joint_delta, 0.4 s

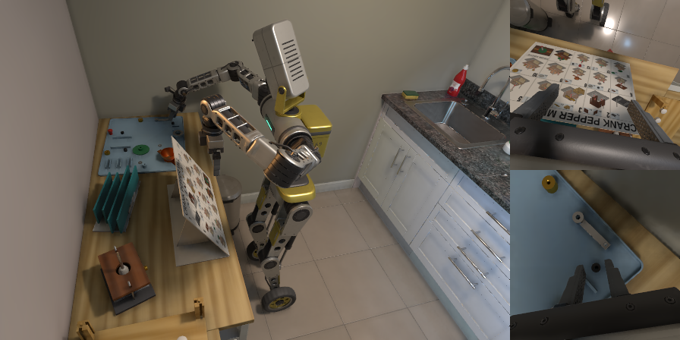R joints 88 78 -108 76 -99 52 38, 464 -587 51, 31 -21 -93, -56 -83 0, 32. L joints 132 45 -101 108 -57 99 -117, 364 174 344, 0 0 -100, 0 100 0, 110. Torso joints 477. Base. Camera 505 1008 1047, -25 -71 -66, -96 26 8

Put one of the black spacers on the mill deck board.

R490494497494501489502500 B500500500
